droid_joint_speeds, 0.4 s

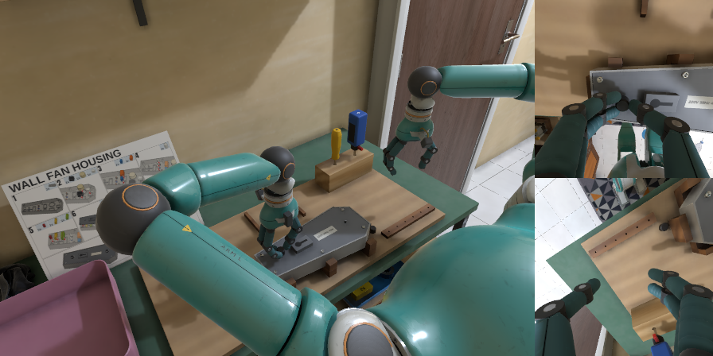R joints 129 96 -85 122 111 -92 -10, 415 -291 173, 0 0 -100, 45 89 0, 66, tips 0 -42 145, 12 41 146, -12 41 146. L joints 141 65 -102 121 -69 73 -13, 417 120 118, -1 2 -100, -1 -100 -2, 10, tips 0 15 145, 12 -12 146, -12 -13 146. Torso joints 381. Base. Camera -51 397 736, 70 -38 -60, -53 -85 -7

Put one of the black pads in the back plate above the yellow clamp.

[0.00, 0.00, 0.00, 0.00, 0.00, 0.00, 0.00, 0.48, 0.000, 0.000, 0.000, 0.000, 0.000, 0.000, 0.000, 0.000, 0.000, -0.04, -0.02, -0.01, 0.01, -0.04, -0.03, 0.02, 1.00, 0.000, 0.000, 0.000, 0.000, 0.000, 0.000, 0.000, 0.000, 0.000, 0.000, 0.000, 0.000, 0.000]
